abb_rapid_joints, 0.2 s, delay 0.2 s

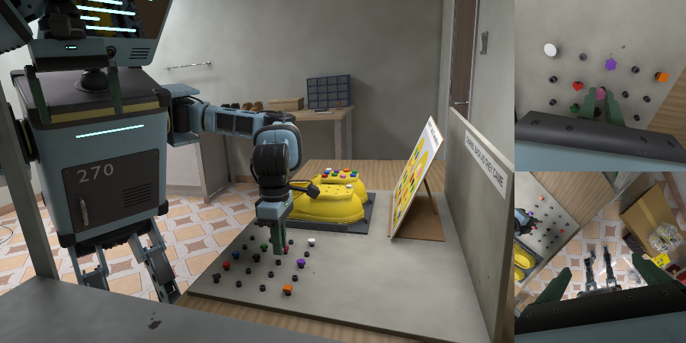R joints 139 26 -72 95 -63 114 -101, 419 -107 407, 0 0 -100, 0 -100 0, 110. L joints 102 37 -83 88 -101 88 -100, 555 208 55, 1 -1 -100, 49 -87 1, 17. Torso joints 425. Base. Camera 1091 -239 440, -77 58 -28, 62 78 -10
T_ROB_R: MoveAbsJ [139.0,25.6,-72.1,95.1,-63.4,114.5,-101.2], vmax, fine, tool0;
T_ROB_R: g_MoveTo 110.0;
T_ROB_L: MoveAbsJ [101.6,36.9,-83.5,88.1,-100.7,87.6,-100.1], vmax, fine, tool0;
T_ROB_L: g_MoveTo 17.4;
Set_torso [424.9];
Set_base [0.0,0.0,0.0];

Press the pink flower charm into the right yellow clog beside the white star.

T_ROB_L: MoveAbsJ [104.9,46.3,-80.6,90.2,-96.8,91.6,-107.7], vmax, fine, tool0;
T_ROB_L: g_MoveTo 0.0;
